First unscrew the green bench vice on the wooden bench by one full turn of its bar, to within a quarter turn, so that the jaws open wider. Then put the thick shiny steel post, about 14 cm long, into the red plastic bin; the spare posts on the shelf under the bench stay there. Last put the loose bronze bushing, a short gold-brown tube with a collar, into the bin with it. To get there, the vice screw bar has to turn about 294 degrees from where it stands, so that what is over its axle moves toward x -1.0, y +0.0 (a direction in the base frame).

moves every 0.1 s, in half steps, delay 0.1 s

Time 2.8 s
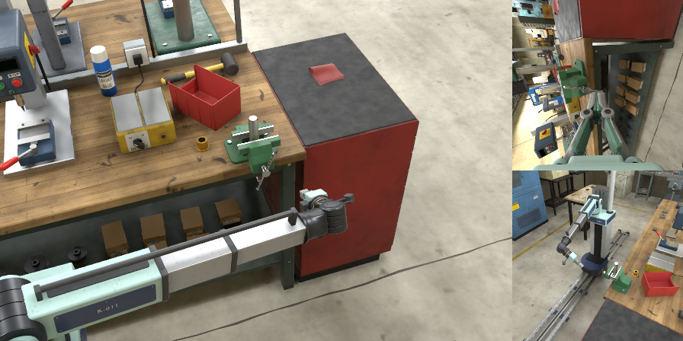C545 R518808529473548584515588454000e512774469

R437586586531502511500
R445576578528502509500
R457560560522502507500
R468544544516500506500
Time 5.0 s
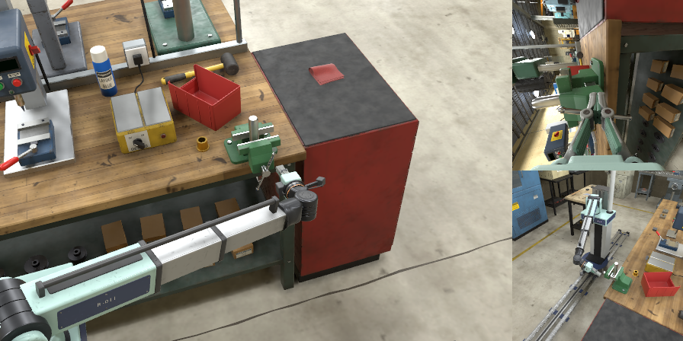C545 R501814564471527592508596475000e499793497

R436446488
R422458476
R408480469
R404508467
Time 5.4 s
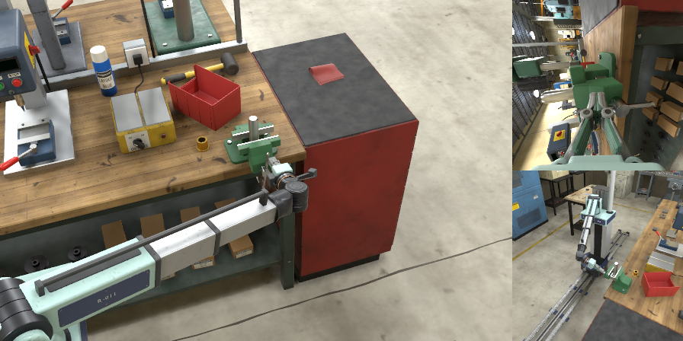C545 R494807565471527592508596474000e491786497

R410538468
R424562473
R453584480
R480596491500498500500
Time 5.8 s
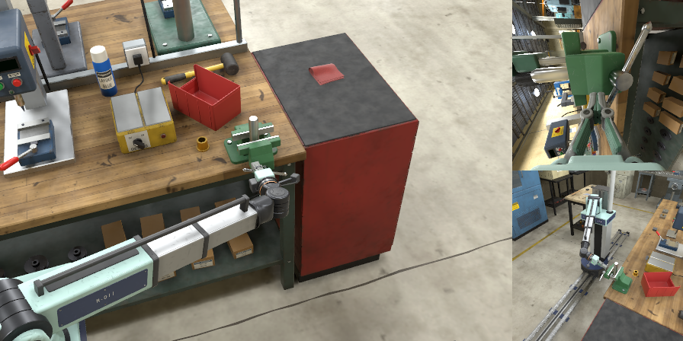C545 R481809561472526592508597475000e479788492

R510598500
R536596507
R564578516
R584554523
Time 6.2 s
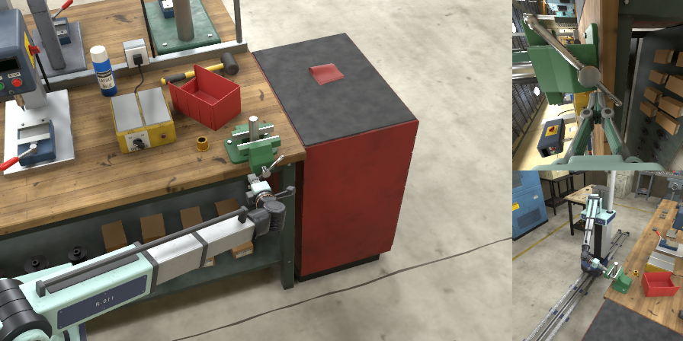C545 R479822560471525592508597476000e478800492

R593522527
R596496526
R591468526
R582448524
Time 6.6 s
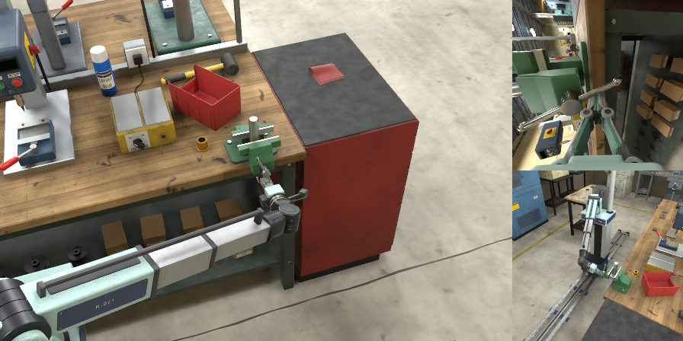C545 R490828563470526592508597476000e489805496

R563440518
R534448511
R515466503
R508478503
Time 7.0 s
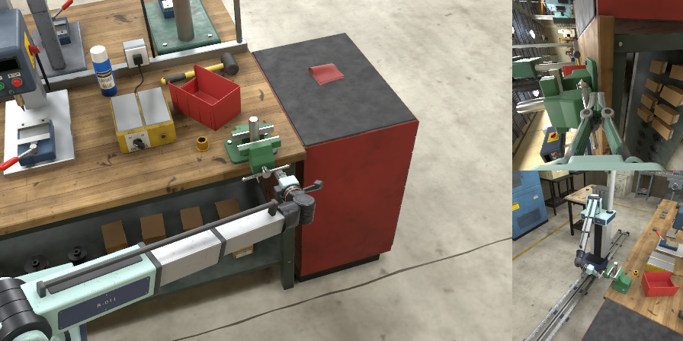C545 R501821565471526592508596475000e498799498

hold
hold
hold
R502500494498500499500
R506500484494500498500
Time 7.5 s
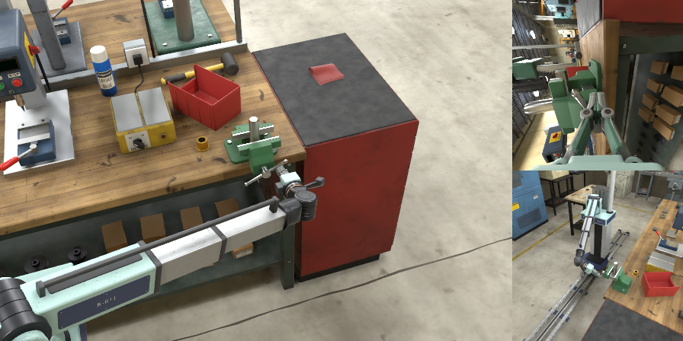C545 R502818566471526592508597475000e499796499

R510500468486500495500
R514496454477500494540
R510484456472500491540
R504466466468500490540
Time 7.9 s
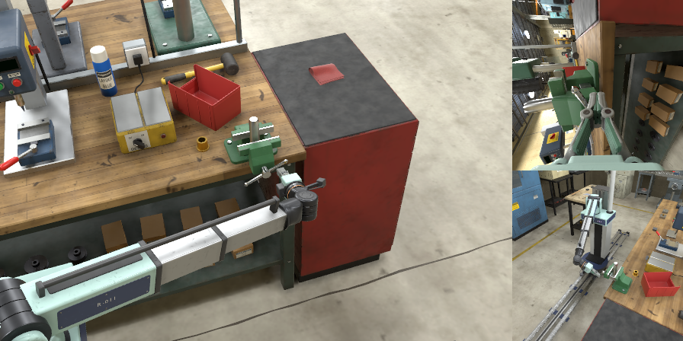C545 R503818562471532590510595470000e500793496

R494442484463500487540
R486420495458500486525
R481404504452500485500
R477398509451500484500
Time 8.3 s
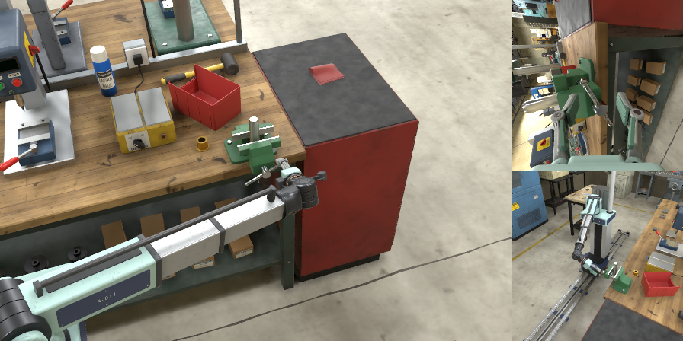C545 R503811558474549583515587453065e498778496

R476398515451500484500
R474402521451500484500
R469408528451500484500
R468414534449500483500
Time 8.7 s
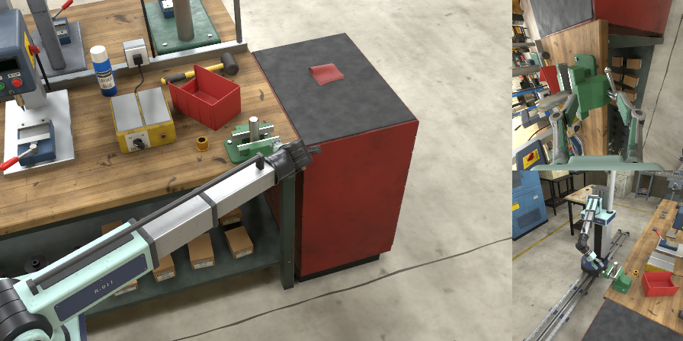C545 R499795560478571567522570432065e492754506

R465420541449502483500
R463426547449502483500
R459432554451500484500
R456440562450500485500
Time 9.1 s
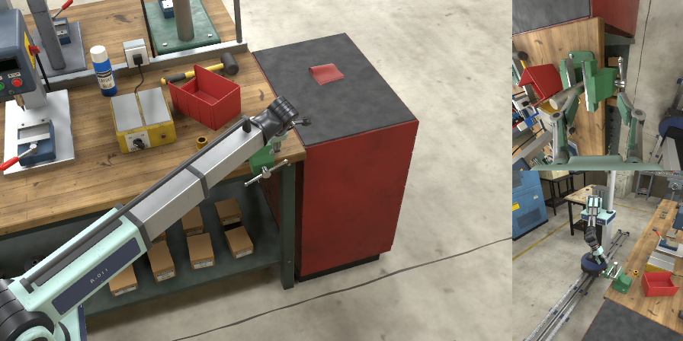C545 R494783566486588545527548416065e485735522

R454448568450500485500
R452454574451500484500
R455464571455500484500
R458470566463500487500
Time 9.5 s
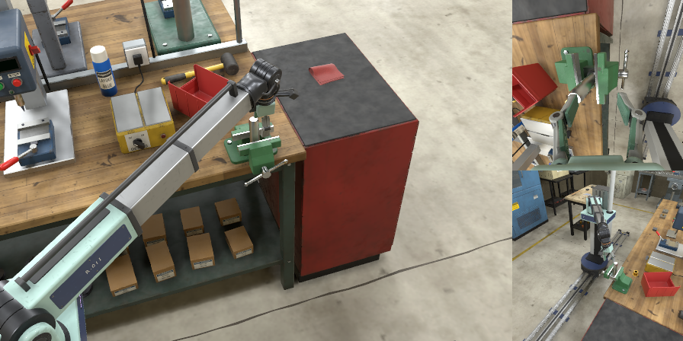C545 R487774576493598521529522407065e476722544

R468480551472500491500
R477486535480500494500
R487494520488500497500
hold
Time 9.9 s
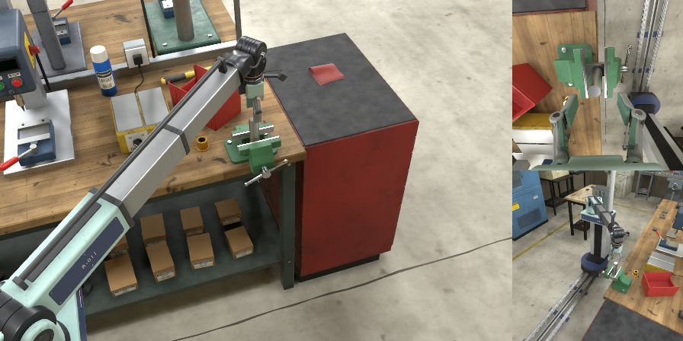C545 R481770584499600503530503405065e469717562

hold
hold
hold
R500508500
R502520501
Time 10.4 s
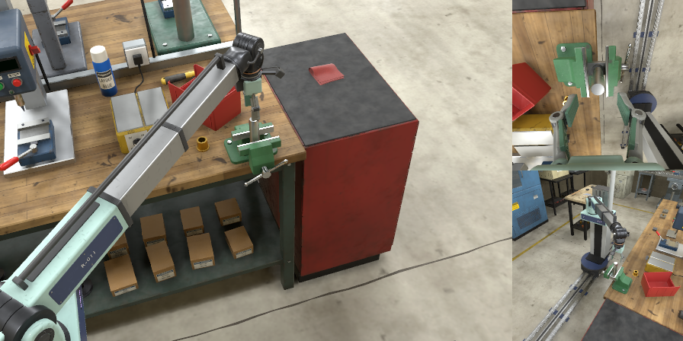C545 R480770586500600500530500405065e468717564

R502540501
R503556502
R503568502
R503572502
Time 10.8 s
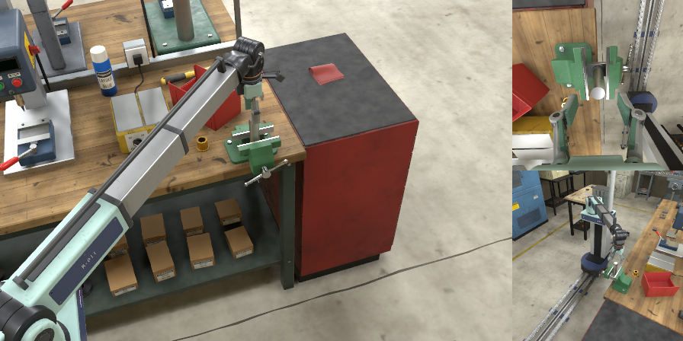C545 R481775586500600500530500405065e468721565

R502564501
R502548501
R502528501
hold
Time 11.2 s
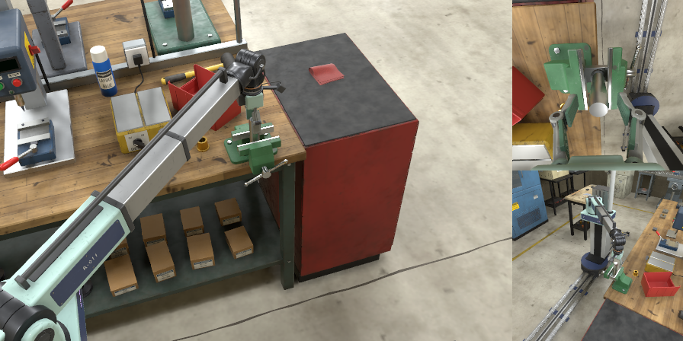C545 R481785586500600500530501405065e468730565

hold
R500500500500500500460
R500500500500500500460
R500500500500500500460
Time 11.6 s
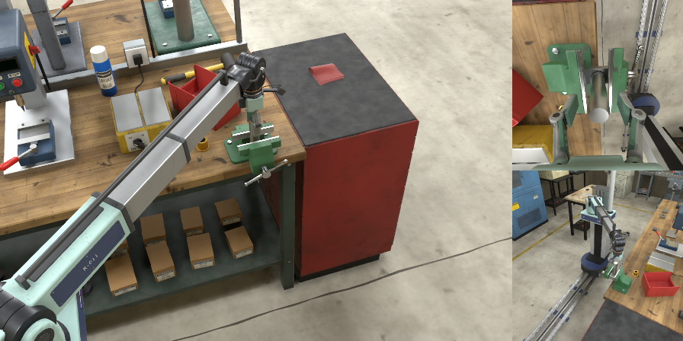C545 R481786586500600501530501405065e468731565

R500500500500500500460
R500500500500500500465
hold
hold
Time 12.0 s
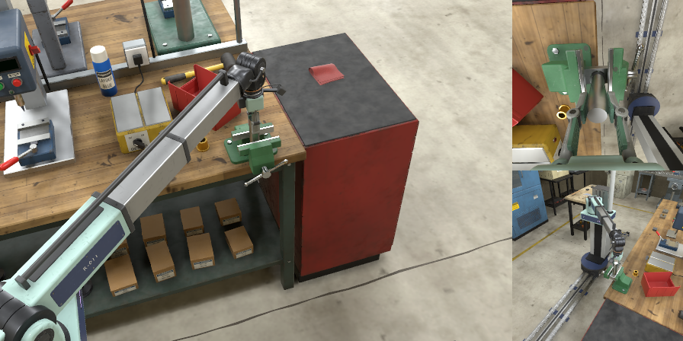C545 R481786586500600501530501405030e468731565

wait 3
R500494500500504500500
R500486500500508500500
R500468500500516500500
R500446500500526500500
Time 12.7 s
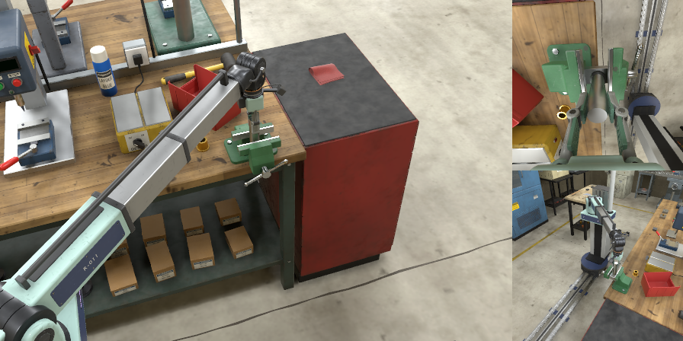C545 R481786586500600500529501404030e468731565

R499420497500536500500
R499402497500542500500
R500402500500542500500
R498412499500540500500
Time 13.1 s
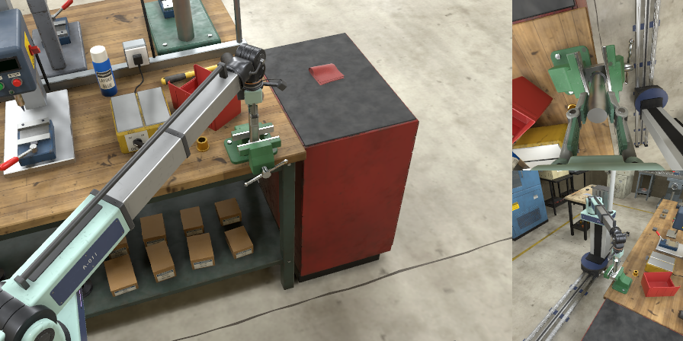C545 R481779586500600500516500401030e468723565

R498434499501530498500
R498452499500522500500
hold
R500482500500506500500
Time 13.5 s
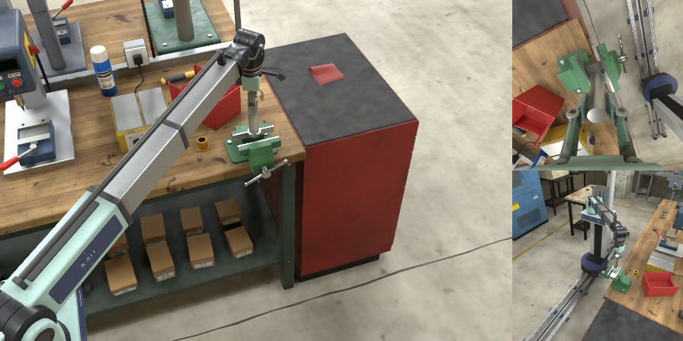C545 R481767586500600500495500400030e468714565

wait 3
R499492497
hold
hold
R498490496
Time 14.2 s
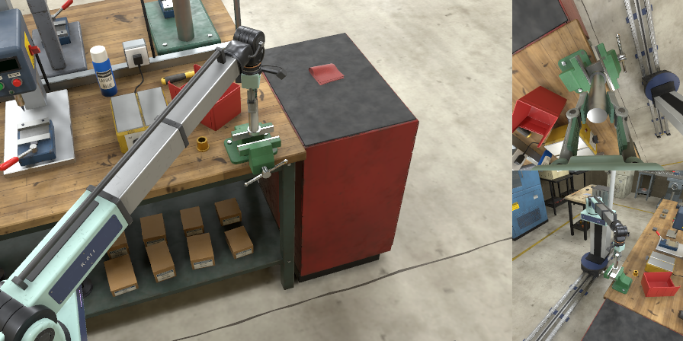C545 R481765586500600500492500400030e468712565

hold
hold
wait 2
B501500501
B507500507
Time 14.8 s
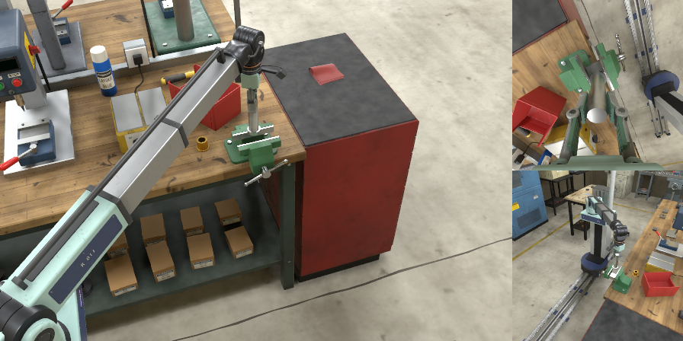C545 R481765586500600500492500400030e468712565

B519500520
B534499535
B547498547
B557497556
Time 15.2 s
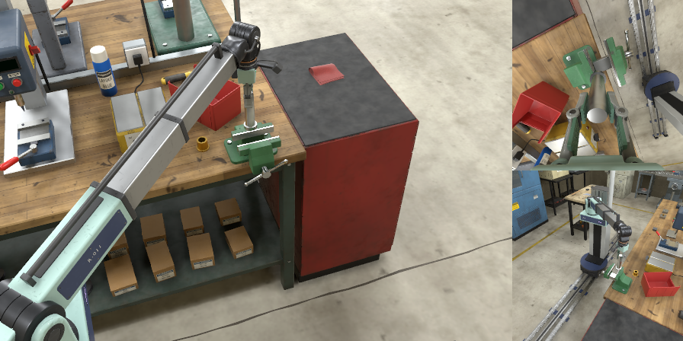C545 R477765594500600500498500400030e465712573

B562495562
B563491565
B561488563
B555487557
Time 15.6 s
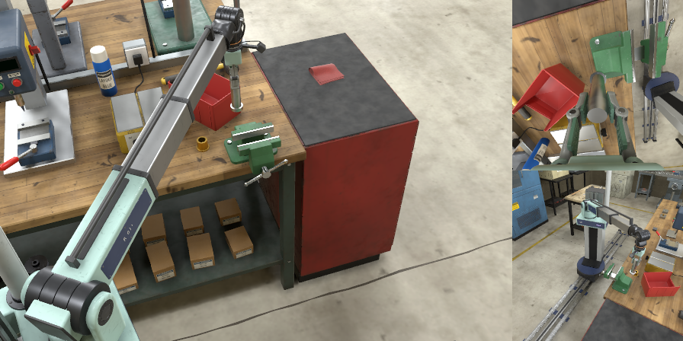C545 R464765620500600500515500401030e456712596

B546487548
B533489537
B520493523
hold
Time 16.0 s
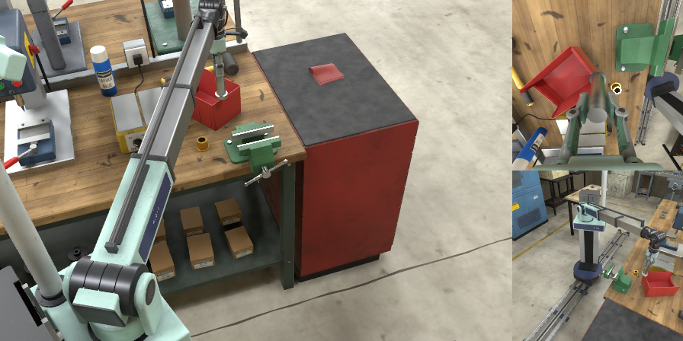C545 R451765636500600500529500404030e446712612

hold
R501492497
hold
hold
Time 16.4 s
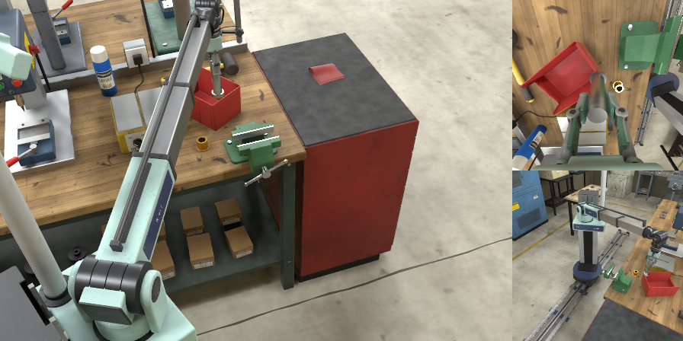C545 R449765637500600500530500405030e445712613

hold
hold
R498494508500502500500
R496494519500506500500
R491492544500514500500
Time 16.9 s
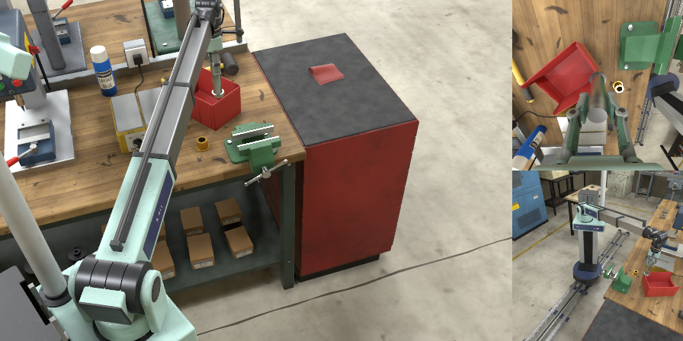C545 R449765638500600500530500405030e445712613

R488494564500520500500
R486502572500526500500
R487516567500528500500
R491540547500530500500
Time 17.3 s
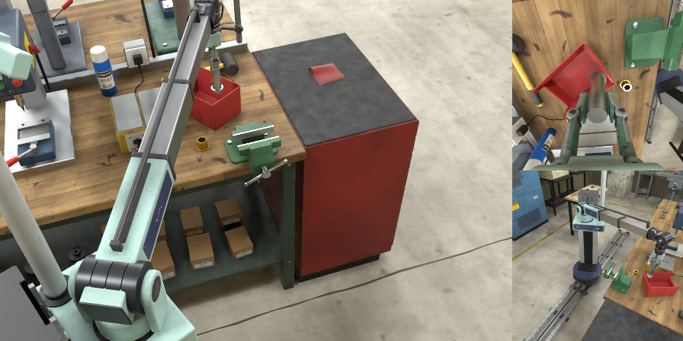C545 R448765644500600500523500403030e444712621

R495566528500532500500
R498594511500534500500
R499612503500538500500
R499616498500538500500
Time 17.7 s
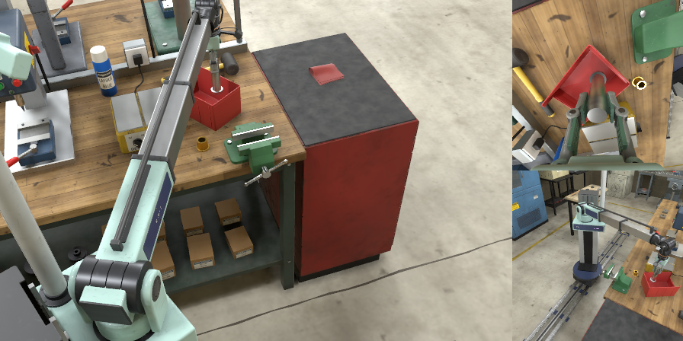C545 R447774652500600500505500400030e443720627

R499614498500538500500
R499594498500532500500
R499574498500524500500
R501550497500516500500
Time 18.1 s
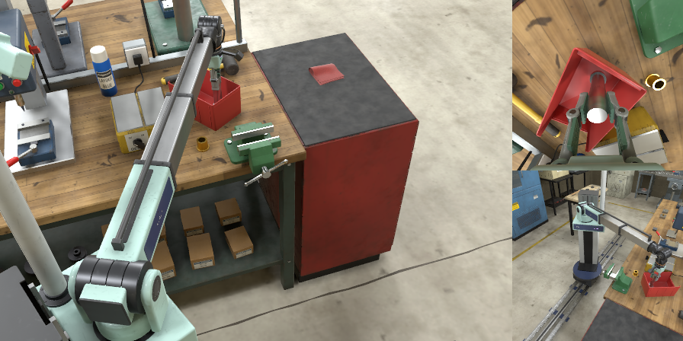C545 R447793652500600500485500401030e443737627

R501536497500508500524
R501520497
hold
R500504500
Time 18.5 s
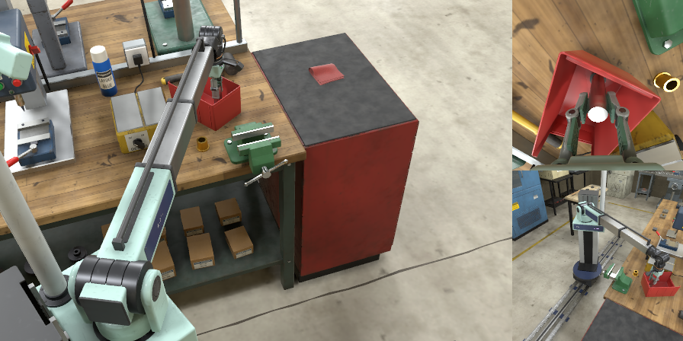C545 R447800652500600500479500402038e443744627

hold
hold
hold
hold
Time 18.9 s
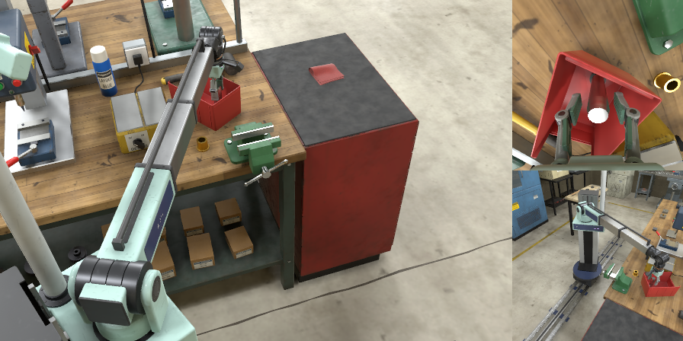C545 R447801652500600500479500402054e443744627

hold
hold
R498502501
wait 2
R498490501500502500500
R500476500500504500500
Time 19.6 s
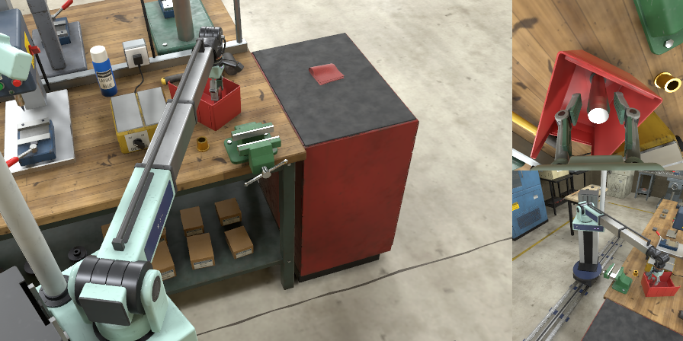C545 R446801652500600500479500402054e443745627

R500448500500508500500
R501426497500512500500
R497412488500518500500
R492414474500522500500
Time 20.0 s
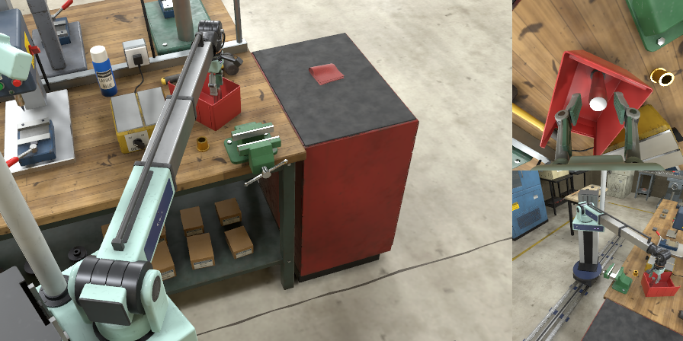C545 R446793652500600500474500403054e443739627

R484436451500524500500
R476466429500524500500
R468498403500524500500
R461524381500524500500
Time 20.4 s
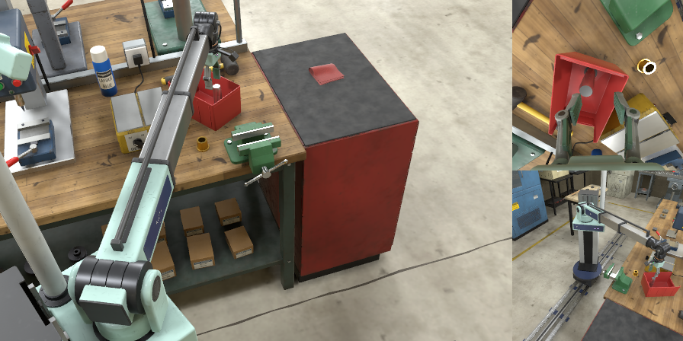C545 R444784645500600500463500407054e441729622

R457540368500526500500
R455550362500526500511
R457558368500528500500
R461568381500528500500
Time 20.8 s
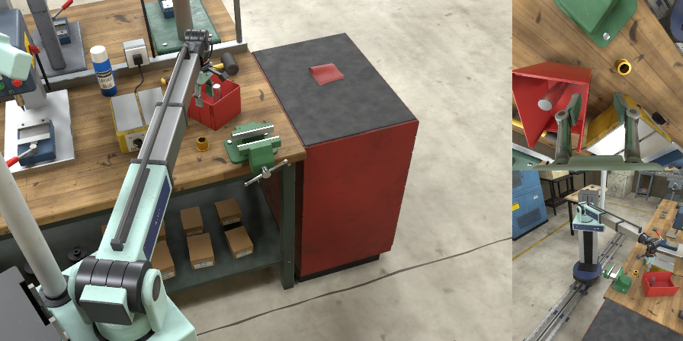C545 R437790625500600500450500413054e435734603

R469580408500526500500
R480588434500522500500
R490576463500516500500
R495558482500512500500
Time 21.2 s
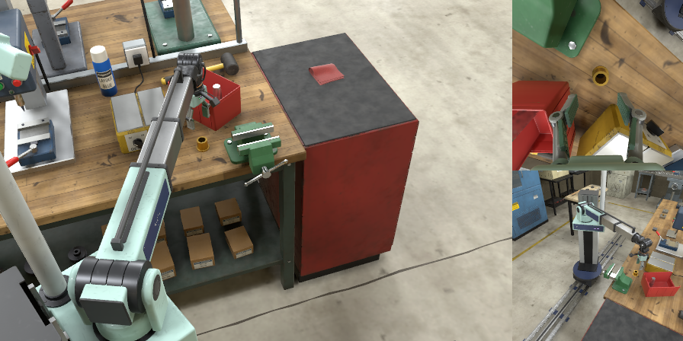C545 R433802611500600501439501421065e430744586

R498534494
hold
hold
hold
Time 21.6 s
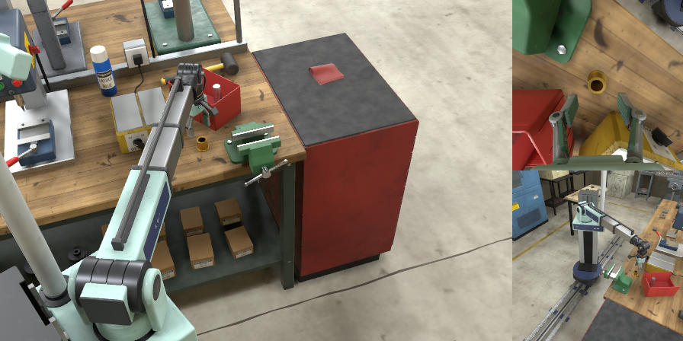C545 R432808609500600501436501423065e429750584

hold
R500508500
R502518499
R502536499
R504552499498500501500
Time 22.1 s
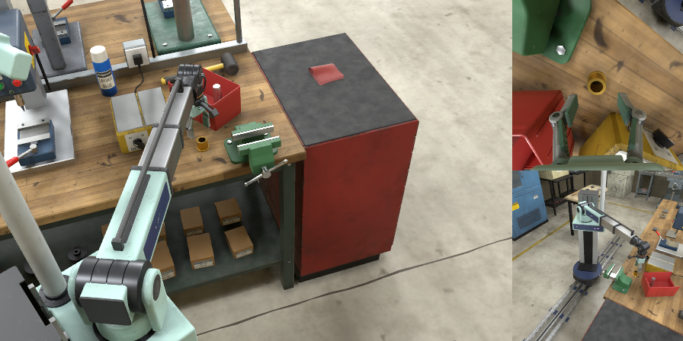C545 R432809609500600501436501423065e429751584

R504564499
R504568499
R504556499
R502542499
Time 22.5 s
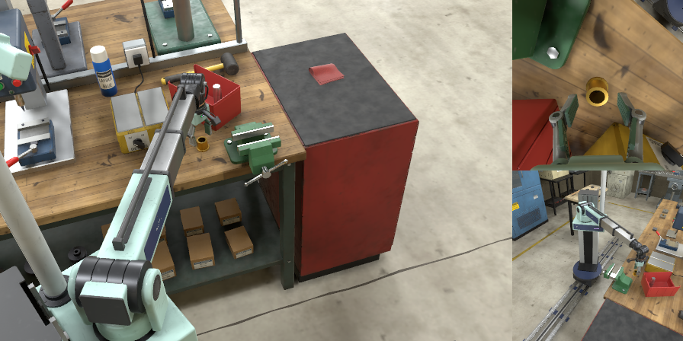C545 R433818609500600500436500423065e430759584

R502526499
hold
R500504500
R500500500500500500460
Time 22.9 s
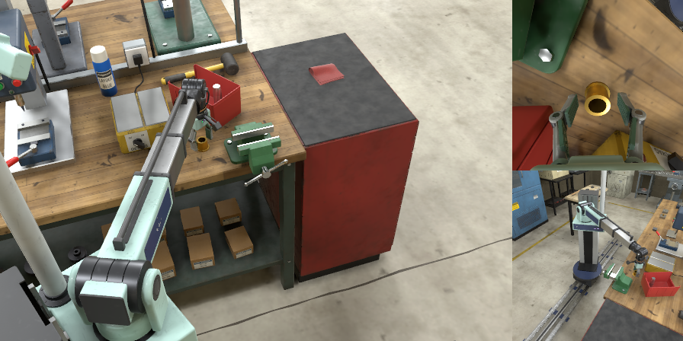C545 R433823609500600500436500423065e430763584

R500500500500500500460
R500500500500500500460
R500500500500500500460
R500500500500500500460
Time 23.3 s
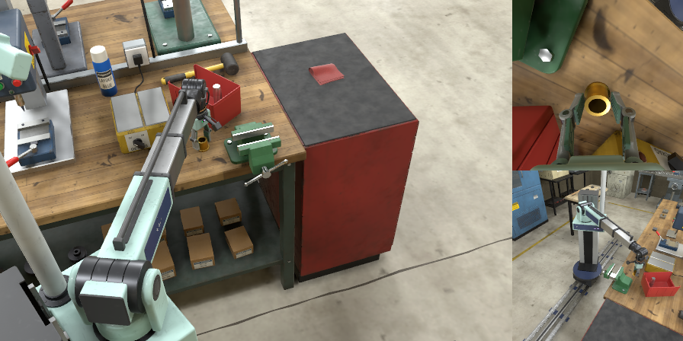C545 R433823609500600500436500423037e430764584

R500500500500500500490
R500500500500500500490
R500500500500500500490
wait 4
R499490503
R499478506
R499454513
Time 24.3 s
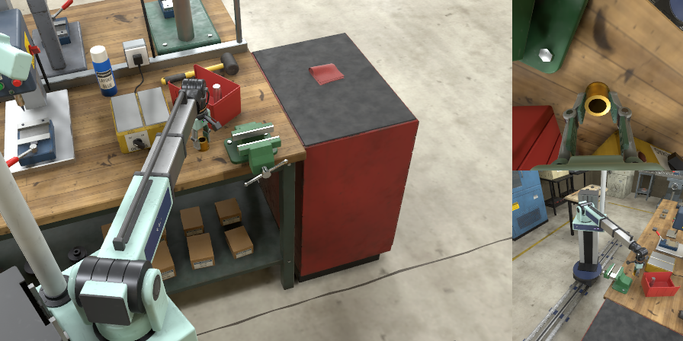C545 R433823609500600500436500423037e430763584

R501430519
R501400526
R500380536
R499368549
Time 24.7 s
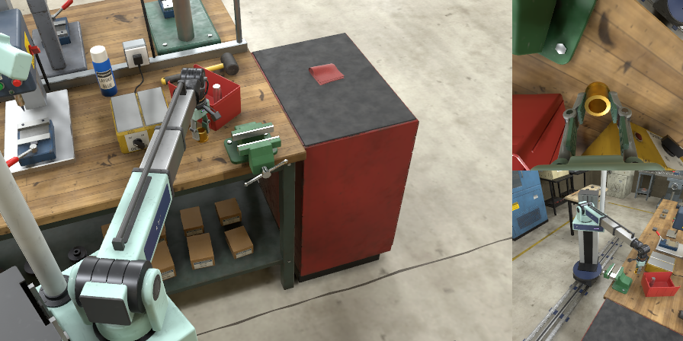C545 R433812612500600500436500423037e431756587

R500370565
R500384587
R501400605
R501426623
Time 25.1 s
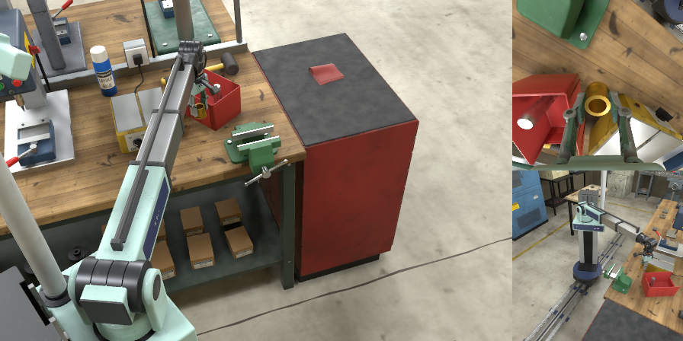C545 R433792622500600500436500423037e431739595

R501450637
R501476644
R501494644
R500506633
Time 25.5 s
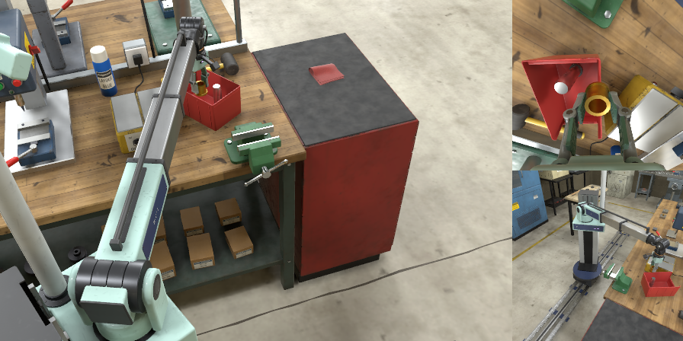C545 R434785643500600500436499423037e431730615

R499510614
R499508585
R500504558
R501502533
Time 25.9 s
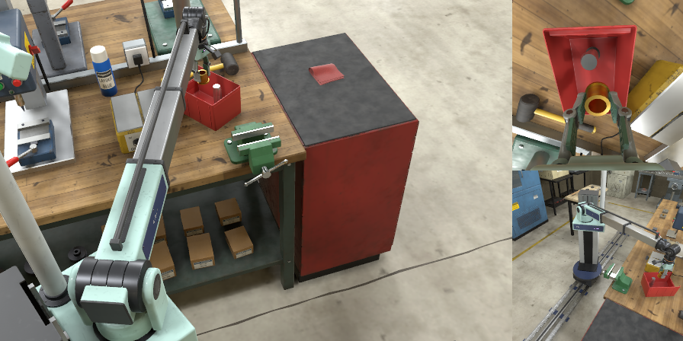C545 R434786659500600500436499423037e431731634

hold
hold
hold
hold
R500508500499502498500
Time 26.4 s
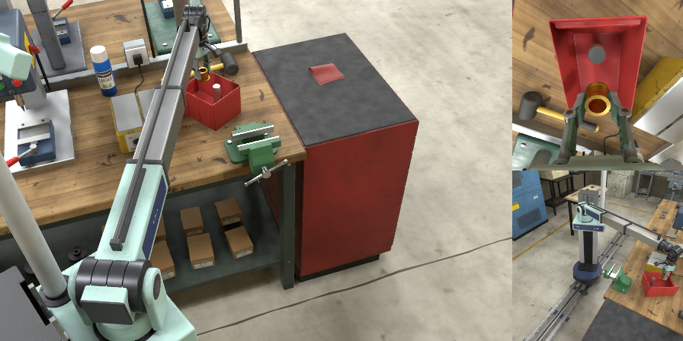C545 R434787663500600500436500423037e432731638

R499520498
R497544499
R497568499
R497594499500502500500
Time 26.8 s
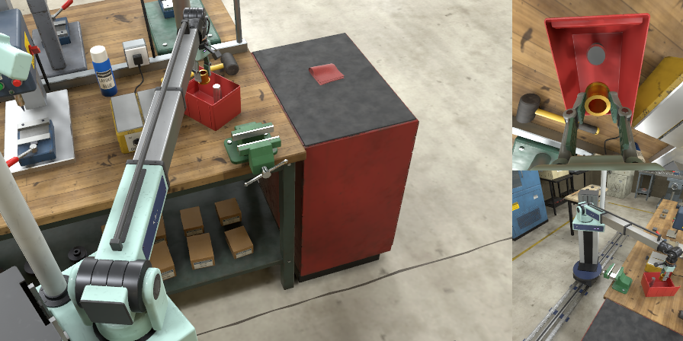C545 R434790663500600499435500424037e431734638

R497614499
R497620499500504500500
R496618498
R497598499
